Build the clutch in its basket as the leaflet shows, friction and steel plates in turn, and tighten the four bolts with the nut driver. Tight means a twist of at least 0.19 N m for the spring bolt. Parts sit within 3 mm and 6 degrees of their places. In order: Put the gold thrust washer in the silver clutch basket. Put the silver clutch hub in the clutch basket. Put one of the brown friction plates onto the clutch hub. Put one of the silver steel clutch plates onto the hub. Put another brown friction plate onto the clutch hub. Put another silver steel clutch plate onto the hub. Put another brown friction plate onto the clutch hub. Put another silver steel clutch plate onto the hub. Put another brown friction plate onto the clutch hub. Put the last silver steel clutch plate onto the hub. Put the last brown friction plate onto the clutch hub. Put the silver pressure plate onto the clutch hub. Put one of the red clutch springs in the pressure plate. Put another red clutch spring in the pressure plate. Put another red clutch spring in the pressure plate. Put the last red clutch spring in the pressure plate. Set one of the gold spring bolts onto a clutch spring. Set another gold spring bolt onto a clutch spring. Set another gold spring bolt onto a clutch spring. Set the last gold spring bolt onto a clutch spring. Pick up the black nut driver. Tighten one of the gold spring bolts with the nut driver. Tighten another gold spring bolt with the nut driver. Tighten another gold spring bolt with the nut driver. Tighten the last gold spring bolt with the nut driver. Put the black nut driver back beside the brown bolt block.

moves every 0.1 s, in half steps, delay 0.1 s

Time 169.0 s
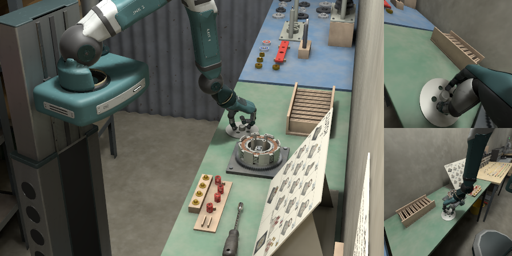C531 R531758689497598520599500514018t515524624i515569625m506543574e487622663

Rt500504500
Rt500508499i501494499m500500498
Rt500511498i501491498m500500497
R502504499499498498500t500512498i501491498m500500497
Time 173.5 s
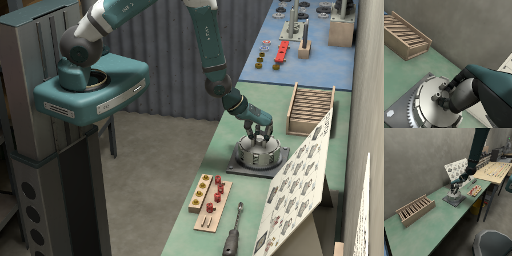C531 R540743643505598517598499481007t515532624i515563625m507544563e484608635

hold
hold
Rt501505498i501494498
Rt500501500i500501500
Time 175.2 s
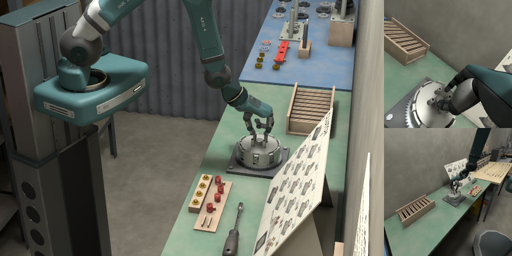C531 R540736643505598517598498481011t515528624i515566625m507542571e479603635

R500496500
R500482500m499501502e500482500
R500464500e500464500
R500452500e500454500
R500454500m500501501e500454500
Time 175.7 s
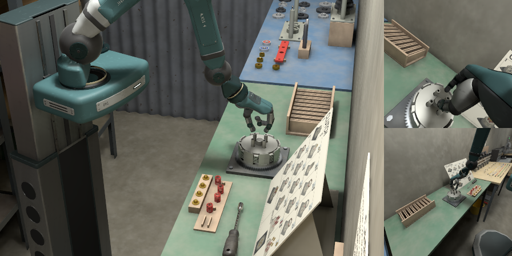C531 R540732643505598517598498481011t515528624i515566625m506543573e479599635

R500462500e504460501
R500476500e504474501
hold
hold
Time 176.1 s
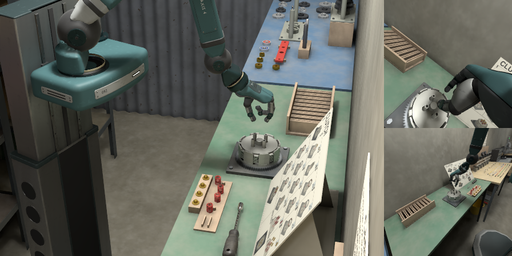C531 R540724643505598517598498481012t515528624i515566625m506543574e480591635

hold
hold
R490508486498500501500t500498500i500501500
R477518471496500501500
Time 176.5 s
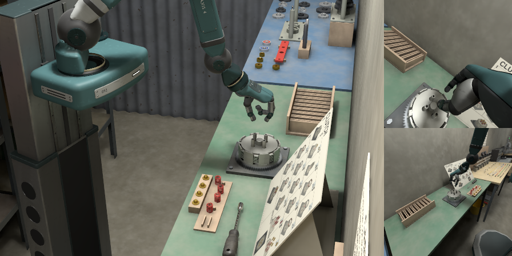C531 R540724643505598517598498481012t515528624i515566625m506543574e479591635

R463530452492502502500
R453540437490502503500
R440550421488504503500
R433556411487506504500
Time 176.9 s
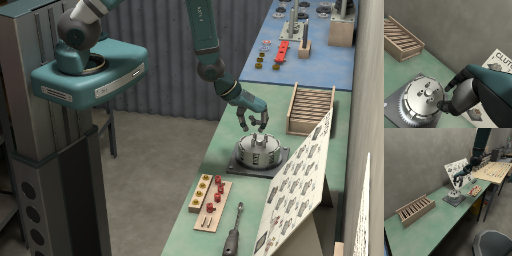C531 R532731632504599511598498480014t515526624i515567625m506544574e483595628

R429560404487508504500
R429558406487508504500
R436552414487508506500
R444544427489508505500
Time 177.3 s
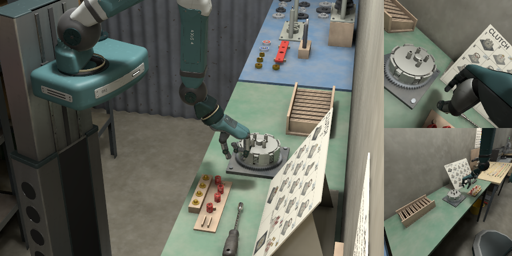C531 R518744613502600501597499474014t515526624i515567625m506544574e488604614

R459534443493506504500
R472522460495504504500
R485510477
hold
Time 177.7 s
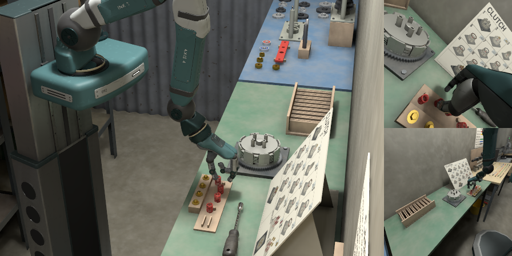C531 R511750603499600497596500471014t515526624i515567625m506544574e488609607

hold
R499500498500500500500
hold
hold
R500512500
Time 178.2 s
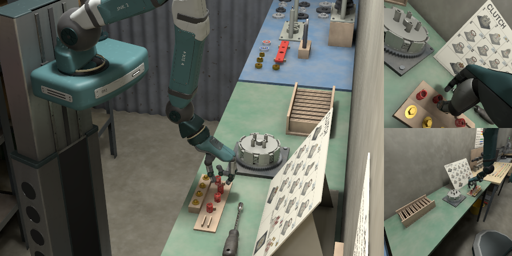C531 R510750602498600496596500471014t515526624i515567625m506544574e488609606

R500524500
R500526500
R499522498
hold
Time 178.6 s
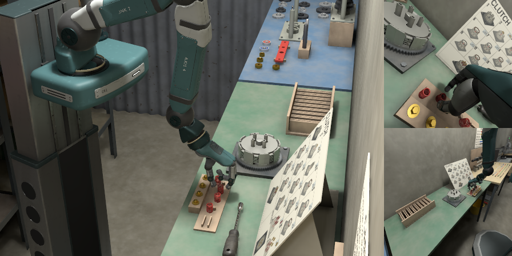C531 R510755601498600496596500470014t515526624i515567625m506544574e490614605

R500504500
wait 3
Rt500504500i500496500
hold
Rt500504500
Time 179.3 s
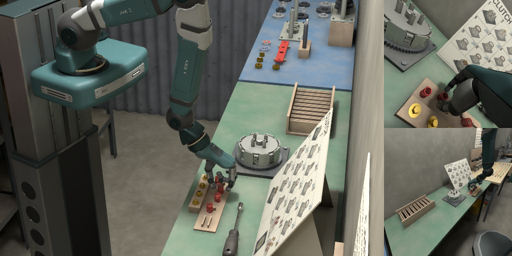C531 R510756601498600496596500470013t515527624i516567625m506544574e491615605

Rt500504500i500496500
Ri500496500
Rt500503500i500496500
Rt500499500i500499500
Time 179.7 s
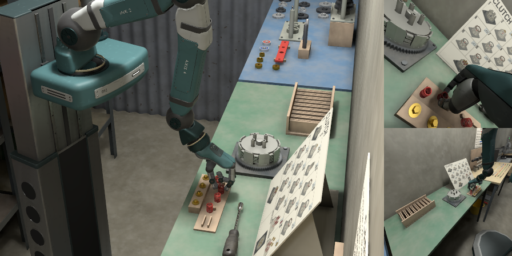C531 R510756601498600496596500470006t515531624i516562625m506544574e491615605

Rt500503499i500497499m500500499
Rt501507498i501493498m500500497
hold
R500490500t501507498m500500497
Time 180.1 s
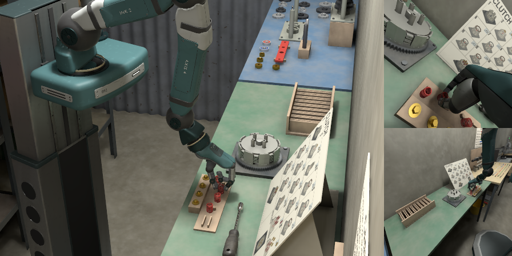C531 R510756601498600496596500470005t515532624i516560625m506544573e491615605

R500474500i501494498m500500497
R506460507500498500500m500500497
R515456516500494500500m500500497
R530458533500488500500
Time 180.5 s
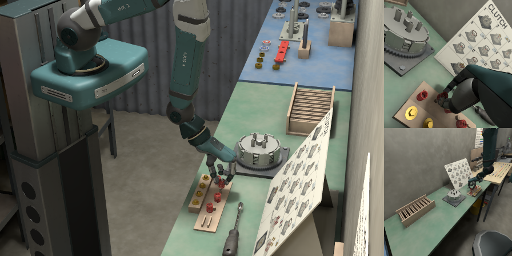C531 R512749603499600496596500472004t515533624i516560625m506544569e488608608

R547464549500484500500m500500497
R564462565500478500500
R576458578500474500500m500500497
R583454586500474500500
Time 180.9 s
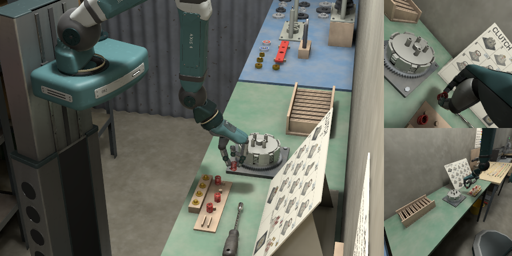C531 R521742613499600495599500485004t516533624i516560625m506544566e486602616

R584454590502476499500m500500497
R576458582502480499500
R564464571500482500500
R550474557500486500500
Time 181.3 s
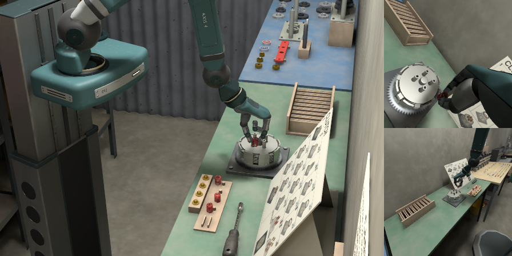C531 R538733630500600496600500501004t516533624i516560625m506544563e484596628

R535490542502492499500
R522506527502496499500
R510520512
R503522503
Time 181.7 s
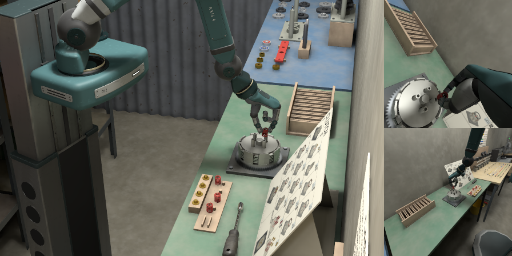C531 R544732638500600496600501507004t516533624i516560625m506544563e484596633

hold
hold
hold
hold
R500500500
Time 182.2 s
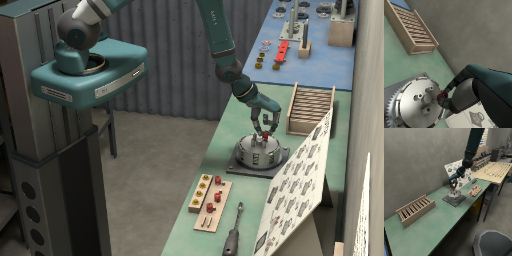C531 R544734638500600496600500507004t516533624i516560625m506544563e486598634

hold
R498504499
R495510497
R495518497
R498522499
R499524498
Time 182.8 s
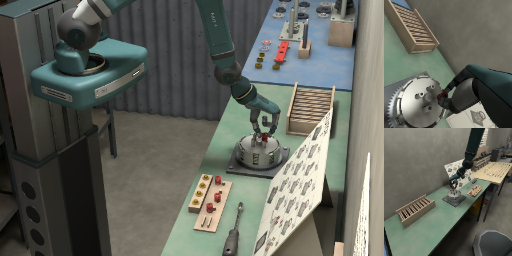C531 R544736638500600496600500507004t516533624i516560625m506544563e487600634

R500526500
R500522500
hold
hold
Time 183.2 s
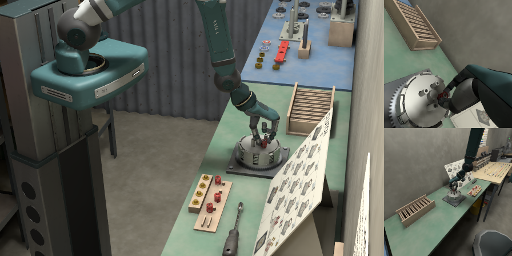C531 R544741637500600496600500507004t516533624i516560625m506544563e490604634

hold
Rt500503499i501497499
Rt500499500i500499500
Rt500498500i500502500
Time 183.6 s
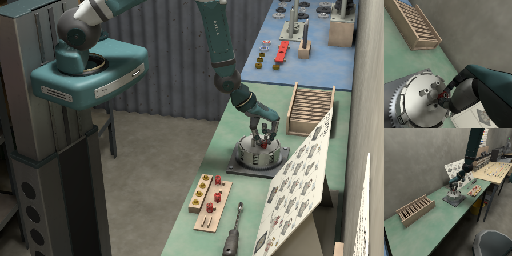C531 R544741637500600496600500507005t515532624i516560625m506544563e490604634

Rt500496500i499504500
Ri500504500
Rt500498500i500504500m500500502
Rt500498500m500498504
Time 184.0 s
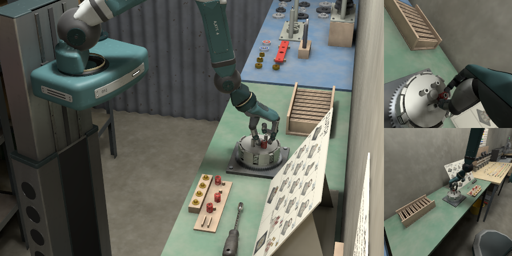C531 R544741637500600496600500507010t515529624i516564625m506544563e490604634

Rm500498507
Ri499501500m500499507
Rm500501505
R500490500t500499501m500500503
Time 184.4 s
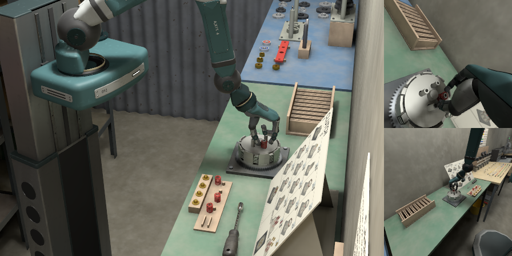C531 R544741637500600496600500507012t515527624i516567625m506542569e490604634

R500474500m500500502
R495460497498498499500m500501502
R490454493496496499500
R477470486493492496500
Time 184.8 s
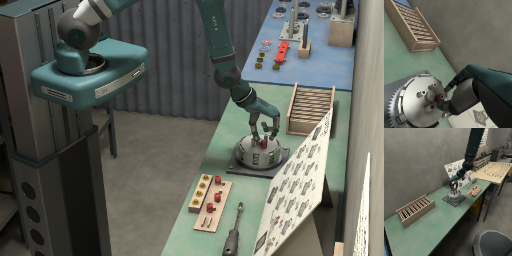C531 R543737637500600495600500507013t515526625i515567625m507542573e487600633

R465496479486486494500m500501501
R447522467479480492500
R429538456471474492500
R414548448466472489500
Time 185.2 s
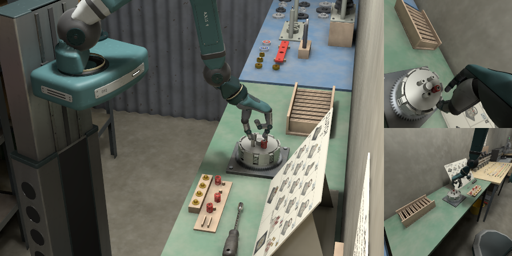C531 R536735632506599486599497517014t515526625i515567625m507544574e485597632

R405552444459470489500
R407552445459472489500
R417546449462478492500
R436536458469484494500
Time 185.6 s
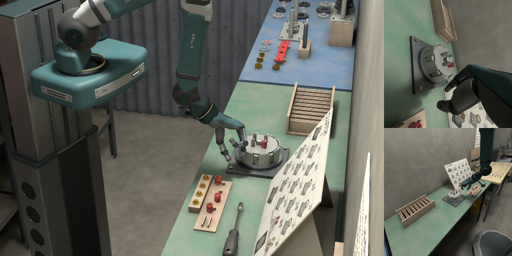C531 R519744621519591463592496538014t515526625i515567625m507544574e492608625

R454526470478490496500
R472516481487494498500
R487508491
hold
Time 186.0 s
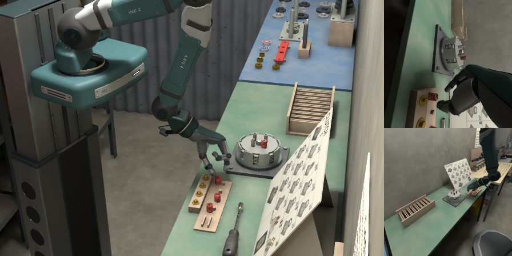C531 R509750614526583450589500546014t515526625i515567625m507544574e496620620

hold
R499500498500500500500
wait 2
R499510498
R499520498
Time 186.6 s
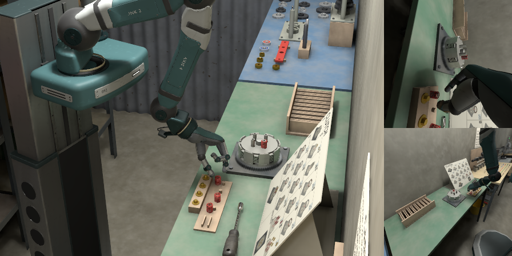C531 R508750613526582449589500546014t515526625i515567625m507544574e497620619

R499526498
R502522499
R500512500
hold
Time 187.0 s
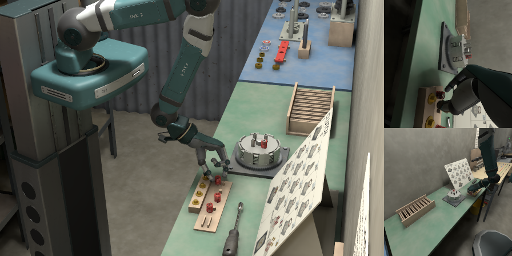C531 R508755613526582449589500546014t515526625i515567625m507544574e498625619

hold
Rt500506500i500496500
hold
Rt500506500i500495500
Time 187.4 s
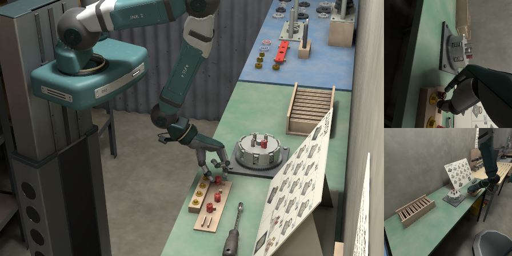C531 R508755613526582449589500546011t515529625i515565625m507544574e498626619

Rt500506500i501495500
Rt500505500i501495500
Rt500502499i500498499
Rt501506498i501495498m500500498
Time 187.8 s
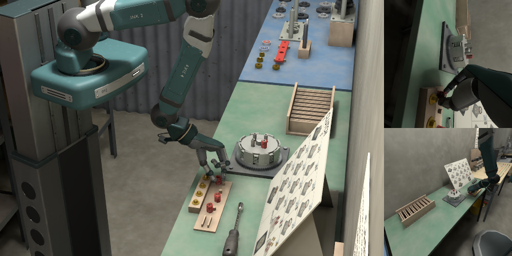C531 R508755613526582449589500546005t515533625i516562626m507544574e498626619

Rt501508497i501493497m500500497
R500492500i501493498m500500497
R500476500i501493498m500500497
R505460505m500500497
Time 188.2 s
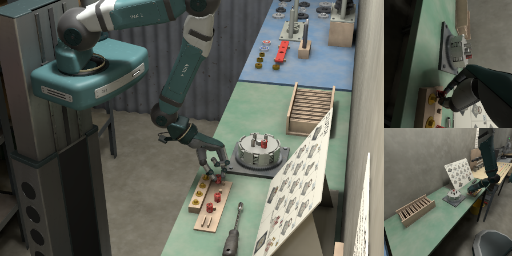C531 R508754613526582449589500546004t515534624i516561625m507544571e498625619

R516454514500496500500t500505499i500495499m500500497
R533452528500490500500t500503499i500497499m500500497
R548456543500486500500
R564454555500482500500
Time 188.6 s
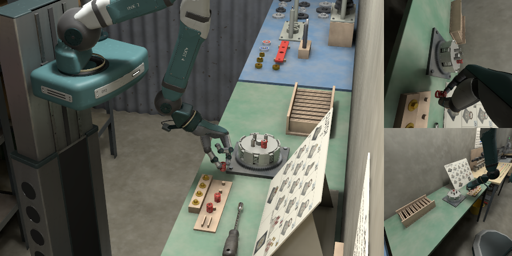C531 R513744617529582451586500550004t515533624i515562625m507544568e495614622

R576450563500480500500
R581444572500480500500
R584442576500480500500
R579446571500482500500t501505499i501495499
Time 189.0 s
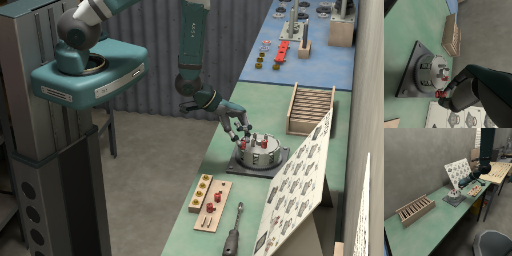C531 R531732633536582455577500563004t515533624i515562625m507544567e486599635

R568454564502486499500t501506499
R555466553502490499500i501494499
R543478542502492499500m500500499
R532500530500494500500
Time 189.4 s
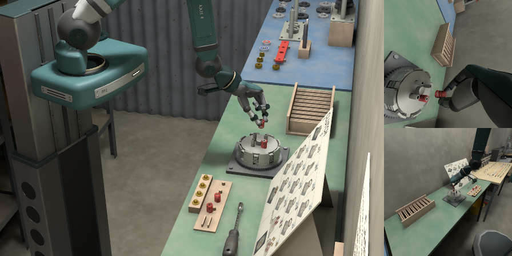C531 R542725643539582459572500569004t515534624i516562625m507544567e482594640

R518526520t500504499i500496499
R509540510m500500501
R503540503
R499530502
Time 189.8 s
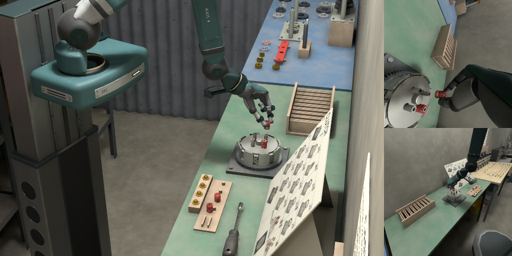C531 R546731646540582459571500571004t515534625i515562625m507544567e487600642

R498514501
hold
R500500500
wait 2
R495506497
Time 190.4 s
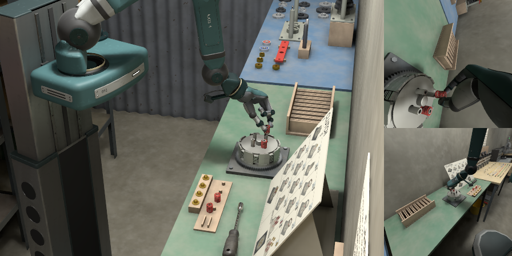C531 R546733646540582460571500571004t515534625i515562625m507544567e488602642

R493514496
R495520497
R499524498
R500526500
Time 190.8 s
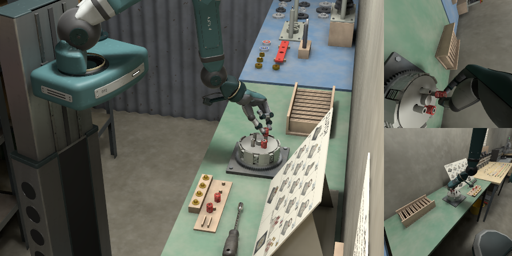C531 R545736646540582459571500570004t515534625i515562625m507544567e490605642

R500526500
R500516500
hold
R500500500
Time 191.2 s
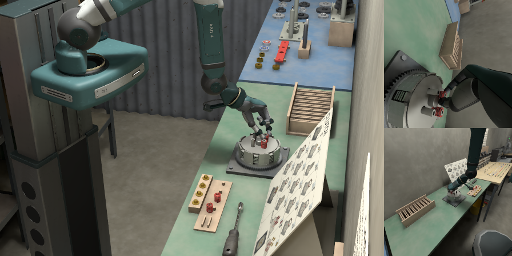C531 R545741646540582459571500570004t515534624i515562625m507544567e492608643

hold
hold
Rt500502499i500498499
Rt499500500i500499500
